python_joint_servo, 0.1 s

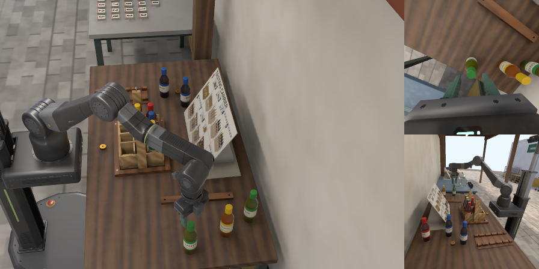R joints 38 62 34 0 84 19, 578 -490 199, 0 0 -100, 84 55 0, 50. Torso joints 484. Base. Camera 438 -1366 1500, 13 69 -71, 99 -14 4
arm.servo_j([0.665, 1.079, 0.597, 0.001, 1.465, 0.323])
arm.gripper.move(0.050)
torso.move(0.484)
base.move(0.000, 0.000, 0.000)

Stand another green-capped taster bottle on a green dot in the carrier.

arm.servo_j([0.666, 1.097, 0.634, 0.001, 1.410, 0.322])
